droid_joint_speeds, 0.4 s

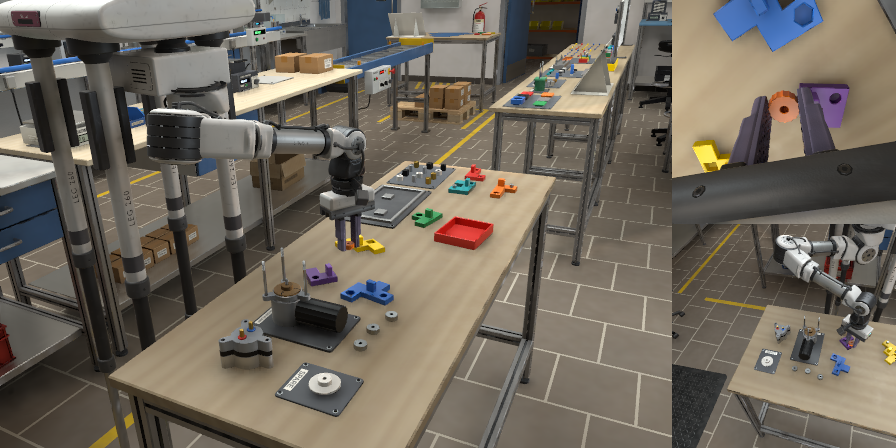R joints 49 103 -96 133 96 -78 -80, 578 99 101, 0 -1 -100, -30 -96 1, 24. Torso joints 665. Base. Camera 1315 -788 628, -60 70 -39, 76 64 -4

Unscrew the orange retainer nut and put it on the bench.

[-0.48, -0.24, -0.37, -0.20, -0.37, 0.12, 0.96, 0.82, 0.000, 0.000, 0.000, 0.000]
